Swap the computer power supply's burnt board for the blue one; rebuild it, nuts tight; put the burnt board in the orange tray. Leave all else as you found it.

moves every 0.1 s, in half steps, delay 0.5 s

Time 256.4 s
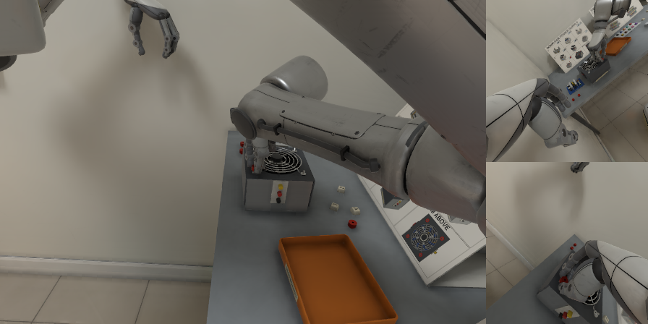C530 R515585386501600504471497596009t516537634i526562635m507561635r489543567e557519281 L448544456500600500401500510049t513482634i525416635m506416635r489416631e357542432

R498496498498404502500t500512496
R498496498498402504500t500512496r500502499
R496496500496418502500t500512496
R496496498496446500500t500513496
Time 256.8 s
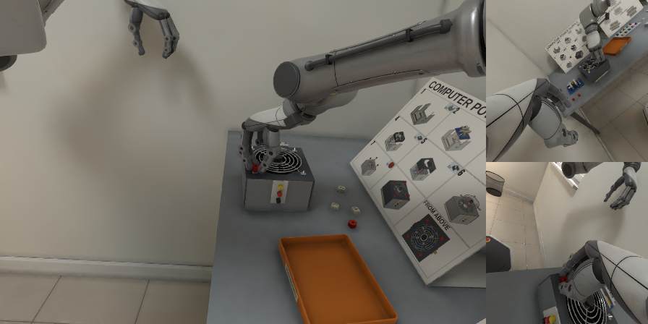C530 R516585386497600503421496561009t516537633i526563635m507561635r489544563e569491302 L448544456500600500401500510049t513482634i525416635m506416635r489416631e357542432

R498494498498474498500t500513496
R498494496t500513496
R498492496t499508498i499495498m500495498
R500490498t499508498
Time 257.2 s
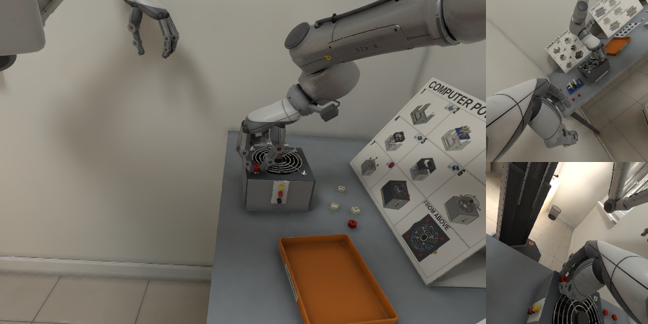C530 R516585386495600502400495504009t516537634i526563635m507561635r489545561e567492316 L448544456500600500401500510049t513482634i525416635m506416635r489416631e357542432

R500486498t499509497
R500480498t499510497m500496498
R498474498t499510497e504480504
R498476498t499510497
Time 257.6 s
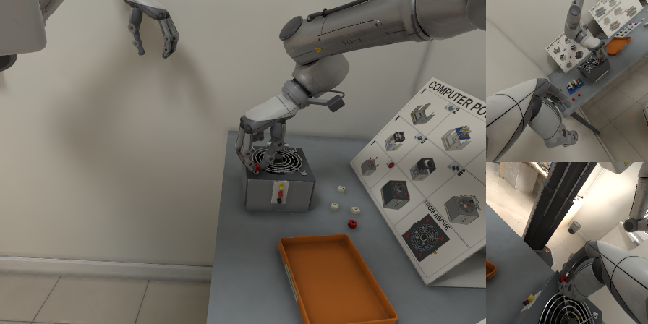C530 R516584386496600500402496479009t516537634i526563635m507560635r489547560e566493322 L447544456500600500401500510049t513482634i525416635m506416635r489416631e356542432

R500484498t499510497
Rt499510497
Rt499510497
Rt499510497
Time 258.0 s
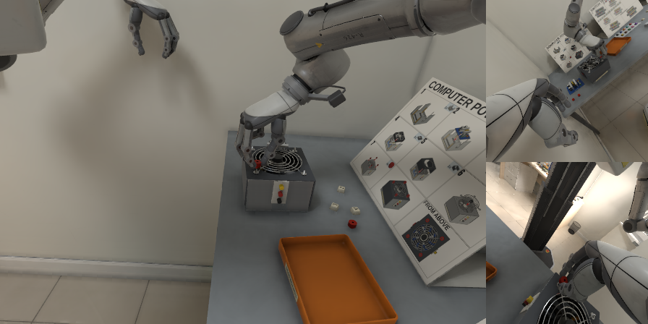C530 R516581386496600499402496479009t516536634i526563635m507560635r489547560e566491322 L447544456500600500401500510049t513482634i525416635m506416635r489416631e356542432

R498498498t499510497
Rt499510497
Rt499510497
Rt499510497
